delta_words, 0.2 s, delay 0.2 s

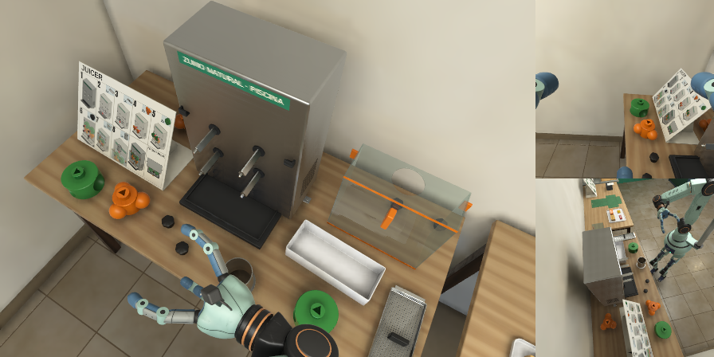R -145 584 188, -83 13 54, 55 40 74, 128, tips 0 -72 147, 63 36 147, -63 36 147. Base. Camera 1095, 2 84 54, 100 -2 0

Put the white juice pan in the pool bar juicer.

R right 67 down 31 away 28 tipnear 6 cw 4 tipright 12 close 27t500510499i486492499m514492499
